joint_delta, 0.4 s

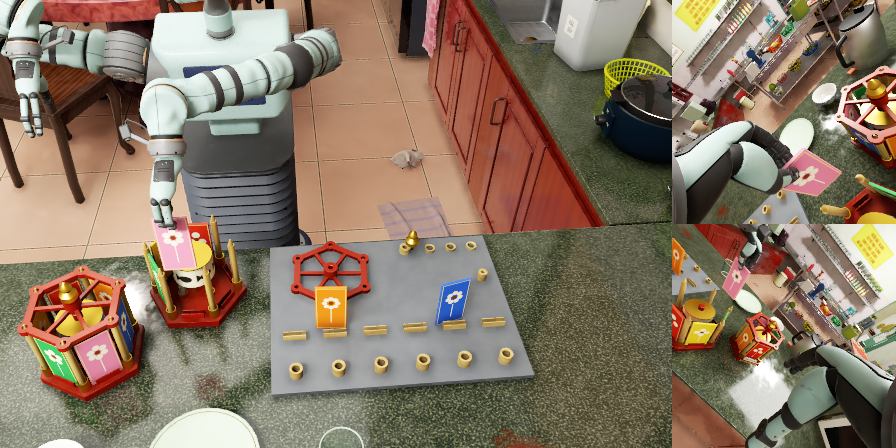R joints 146 117 -93 129 -113 105 -170, 386 -340 354, 0 0 -100, 100 0 0, 81, tips 13 -10 103, 18 89 104, 3 90 105. L joints 126 20 -87 49 112 -88 84, 652 -72 299, 0 -1 -100, -100 0 0, 2, tips 13 -33 103, 19 -48 103, 3 -48 102. Torso joints 175. Base. Camera 1476 159 1036, -73 6 -68, 8 100 0

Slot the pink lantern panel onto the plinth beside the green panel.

L459509500542482528502498t501496499i500503499m500502499 B500500500
